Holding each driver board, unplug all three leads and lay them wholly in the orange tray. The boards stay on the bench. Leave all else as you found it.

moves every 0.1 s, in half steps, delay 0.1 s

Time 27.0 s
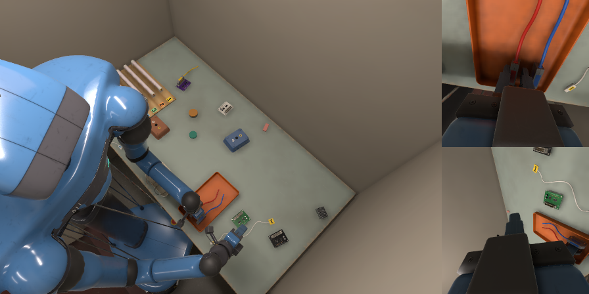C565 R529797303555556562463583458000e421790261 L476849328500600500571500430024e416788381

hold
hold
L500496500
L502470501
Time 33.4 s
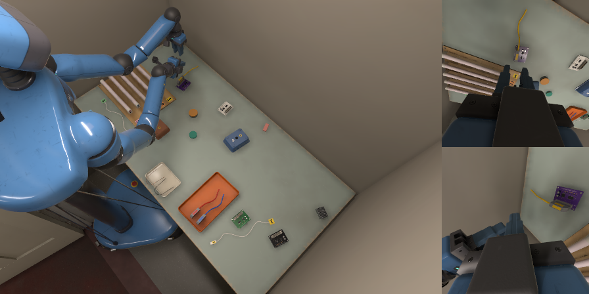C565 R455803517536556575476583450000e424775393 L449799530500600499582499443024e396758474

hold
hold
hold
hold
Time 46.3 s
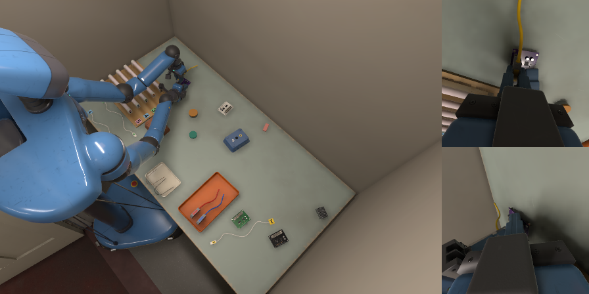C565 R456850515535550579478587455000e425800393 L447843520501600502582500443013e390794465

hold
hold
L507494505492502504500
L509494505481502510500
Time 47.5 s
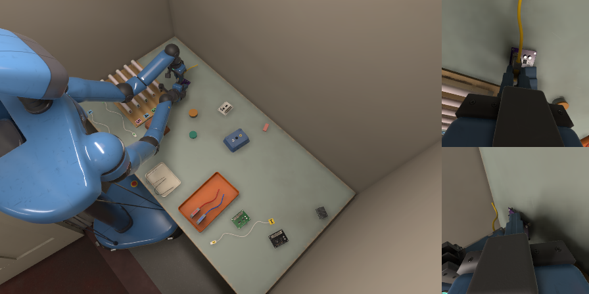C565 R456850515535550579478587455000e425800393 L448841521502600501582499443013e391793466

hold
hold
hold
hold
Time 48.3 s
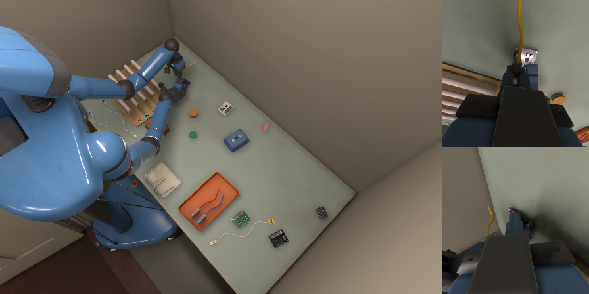C565 R456848514534555576477583450000e424802391 L444833523506600503583497444013e387796465

R508440443498500499540 L433428510525494471500
R525434430500500500540 L436430496523494470500
R536434428500500500540 L454446462516492474500
R542436430500500500540 L476464432506492479500
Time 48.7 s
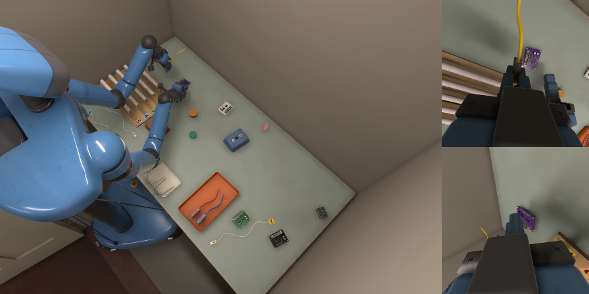C565 R459834500534556576477583449009e424809378 L431818521527594520584487447013e374806457

R546434431500502500540 L496482411498494482500
R546432431500502500540 L510494402492494487500
R545434427500500500540 L514500397491496488500
R546440425500500500540 L514500395491496488500
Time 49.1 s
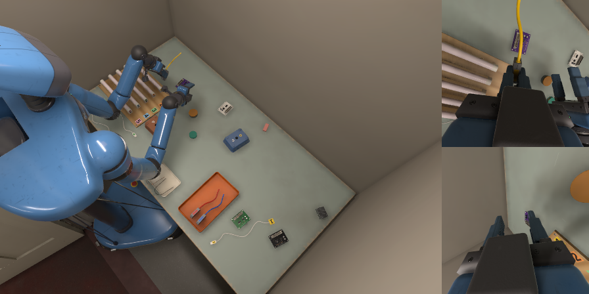C565 R469820485534556576477583449066e426812368 L432816500536591518584477452013e367812444

R548450419498500499528 L514500397491496488500
R551460416 L514502397491496488500
R555476413 L516502397491496488500
R555486411 L516500397491496488500
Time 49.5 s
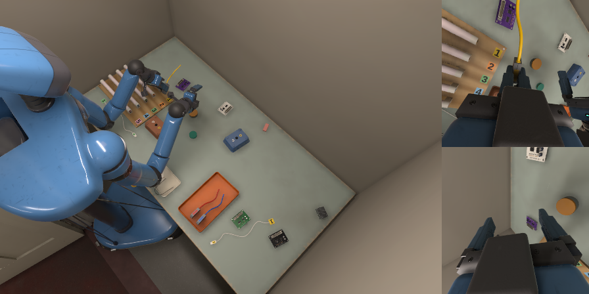C565 R480811467534556575477583449094e427814359 L435816478543589515584467456013e360815433

R556492410 L518500398491496488500
R556498410 L523502400491496488500
R556500410 L527506401493498495500
R554500409 L531506403493498502500
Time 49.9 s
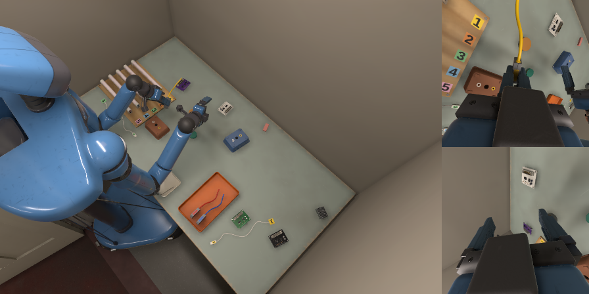C565 R492810447534556576477583449094e425816351 L440816456548587512582459461013e354816426

R555502411 L538508405494496506500
R555502411500502500500 L541510409493496508500
R555500411 L543510409493498508500
R553500411 L545508410493498508500
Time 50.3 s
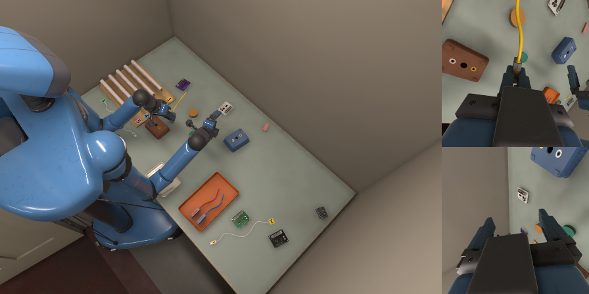C565 R504810427534556576477583449094e425816346 L448818436543590509586462465013e361816424

R554500409 L545508410493496508500
R556500410 L545508410495496509500
R555502411 L543510409495498507500
R552502415 L542508413494498506500
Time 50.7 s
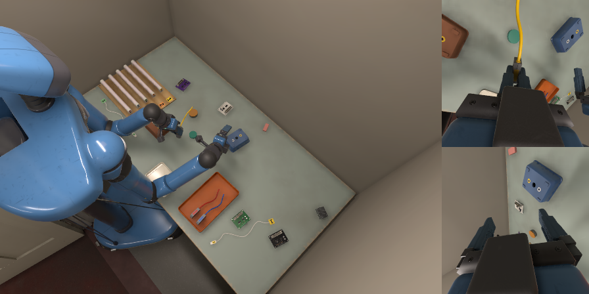C565 R516810407534556576477583449094e428816344 L458820416537593507589467469013e372813420

R542500430 L536506430494498506500
R531500449 L526504450496498505500
R516500474 L511502474
R505500493 L503500492
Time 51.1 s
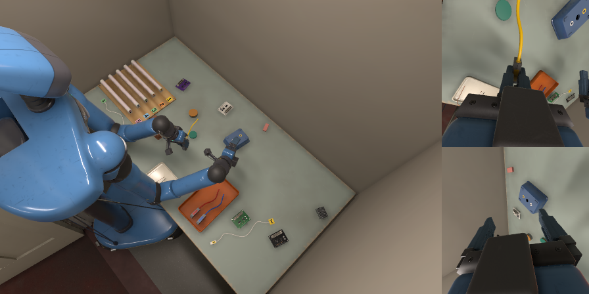C565 R523810395534556576477583449094e433815343 L464821404534594505591469471013e379810416

hold
hold
hold
hold
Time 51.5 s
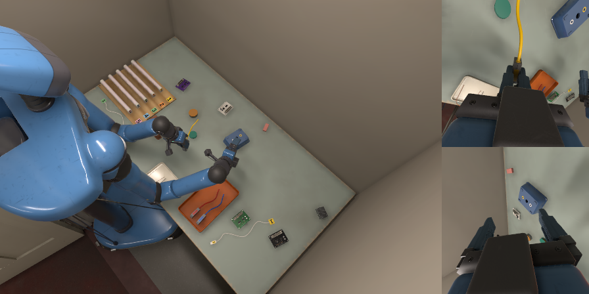C565 R523810396534556575477583449094e433815343 L464821404534594505590469471013e379810416

B500499497
B499498487
B498495473
B497493460
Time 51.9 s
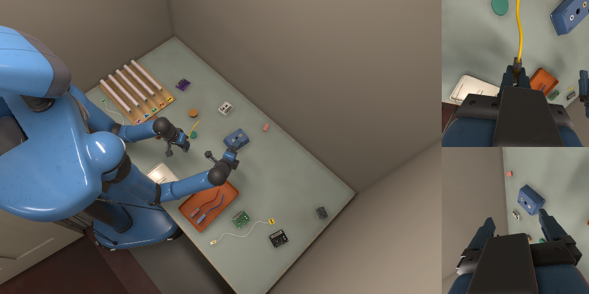C565 R524810389538556574474583450094e432815339 L465821399534594503589469467013e381810414

B496490449
B495489439
B495488432
B495488428
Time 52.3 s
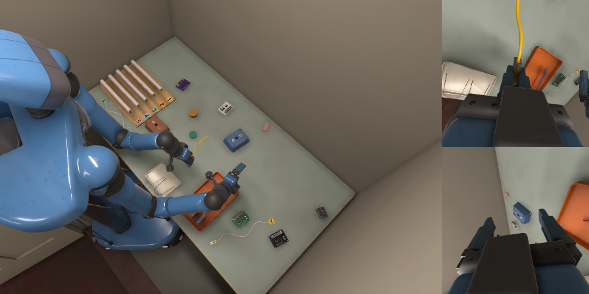C565 R526810355550556566466583455094e427815323 L471821376534594497582469452013e390810406

B494487427
B494487429
B495488433
B496490441
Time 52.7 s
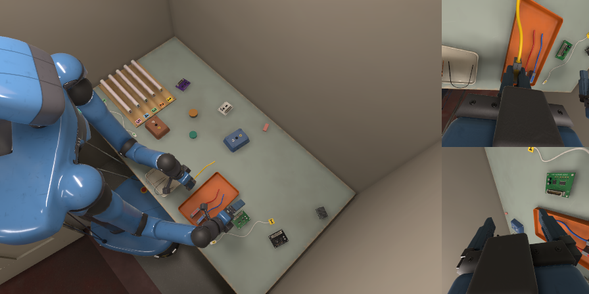C565 R521810315563556554457583464094e417815305 L471821347533594490570469435013e399810394

B496492451
R499498504 B497493463
B499496476
hold
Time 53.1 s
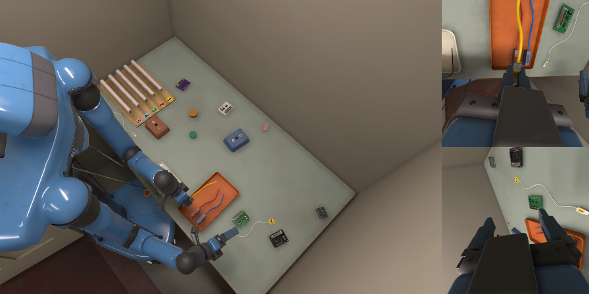C565 R514810294569556546453583469094e410815297 L469821332531594486562469428013e403810387

hold
hold
hold
hold
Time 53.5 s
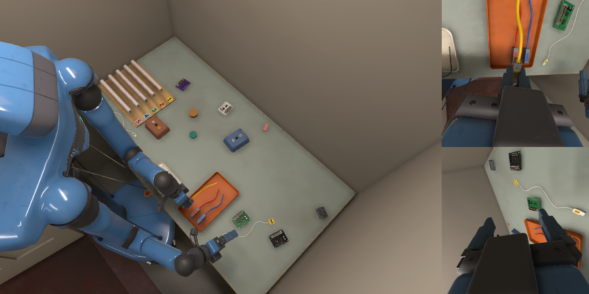C565 R515810294569556546453583469094e410815297 L469821332531594486561469427013e403810387

hold
L499518502504500508500
L500540506507500515500
L499552508508498518500
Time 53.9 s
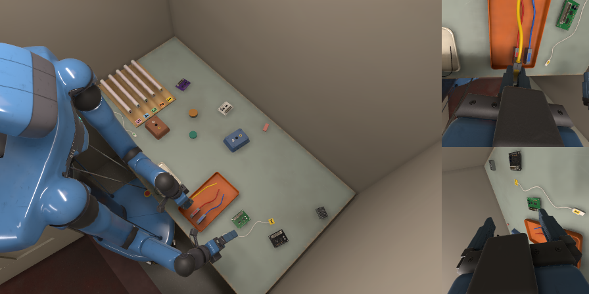C565 R514810294569556546453583469094e410815297 L469826333526596489563474427013e404810387

L499556508510498520500
L497556508512500521500
L497552508510500520500
L498548506507500517500
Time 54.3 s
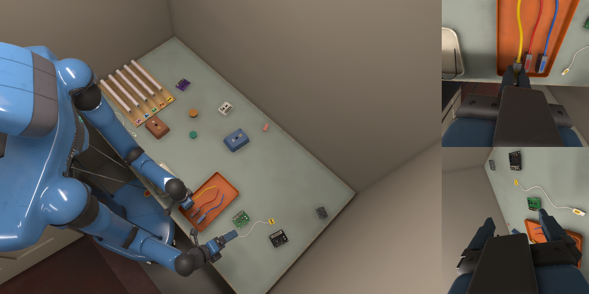C565 R514810294569556546453583469094e410815297 L469838334510599497566490426013e407809386

L499542504505500515500
L497538503504500512500
L496534501503500510511
L497522501
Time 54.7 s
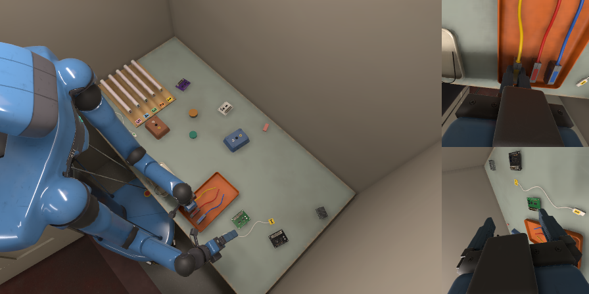C565 R514810294569556546453583469094e410815297 L468847335501600500567500426013e409808385

L500508500
hold
hold
hold
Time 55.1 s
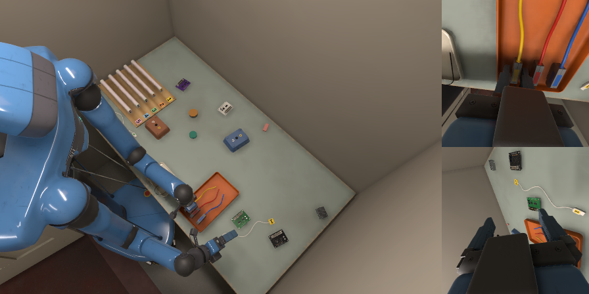C565 R514810294569556546453583469094e410815297 L468848335500600500567500426024e409808385

hold
hold
hold
L500478500495500496500
L503454499491500490540
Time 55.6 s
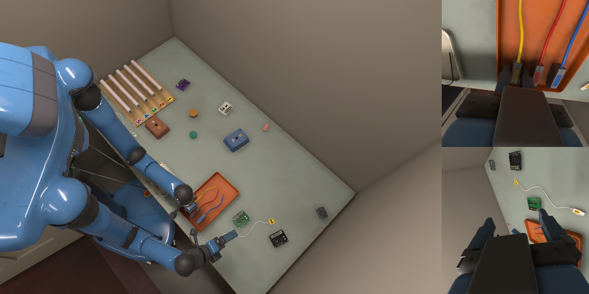C565 R514810294569556546453583469094e410815297 L468846335502600499567498426024e408808386

L503434497485500482540
L504424495479500475540
L506416494476500472540
L508416494476500472540
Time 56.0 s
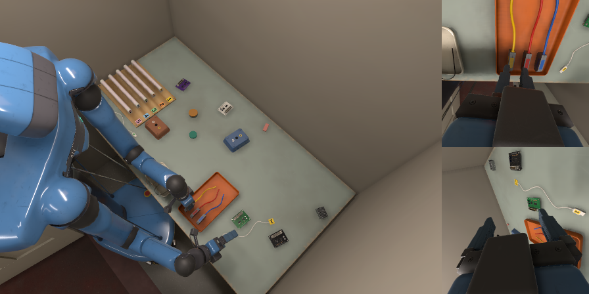C565 R514810294569556546453583469094e410815297 L469830334518597484565476428036e405811389

L506436494481500476540
L504460495487500483540
L503480499493500491529
hold
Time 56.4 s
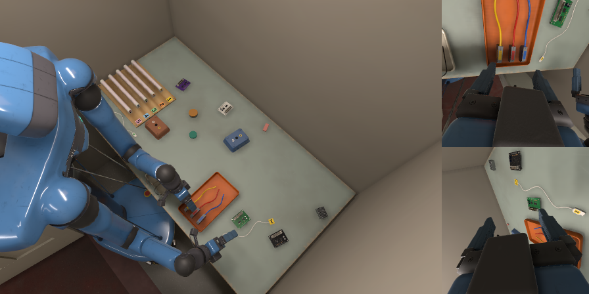C565 R514810294569556546453583469094e410815297 L470820333531591474560460431094e402812391

L500500500
hold
hold
hold
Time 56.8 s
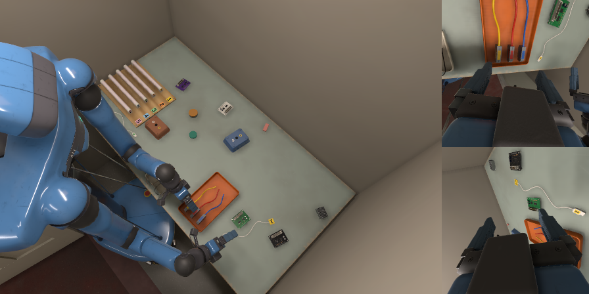C565 R514810294569556546453583469094e410815297 L470820333531591474560460431094e402812391

hold
hold
hold
hold
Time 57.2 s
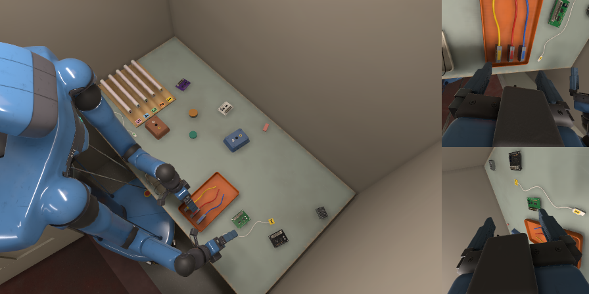C565 R514810294569556546453583469094e410815297 L470820333531591474560460431094e402812391

done
